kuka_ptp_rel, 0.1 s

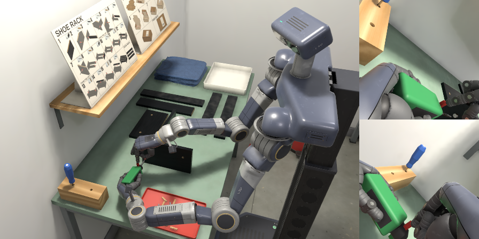R joints -35 39 -7 69 -13 -53 20, 587 165 134, 31 14 -94, 85 40 34, 0, tips 21 44 80, 17 47 124, 6 44 75, -10 40 66, -22 39 60. L joints 49 36 -42 50 103 -69 2, 583 223 101, 1 -100 -10, -96 -3 26, 35, tips 13 -23 124, 21 -73 125, 4 -74 126, -13 -67 122, -28 -69 109. Torso joints 608. Base. Camera 130 1003 1093, 24 -75 -62, -95 -31 0

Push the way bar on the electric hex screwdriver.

R: PTP_REL {A1 -0.10, A2 -0.24, A3 -0.02, A4 0.08, A5 -0.17, A6 0.11, A7 0.20}
L: GRIP(20.5)
L: SET_thumb({thumb_x 1.1, thumb_y -0.2, thumb_z 0.8})
L: SET_middle({middle_x 1.0, middle_y 1.2, middle_z -0.4})
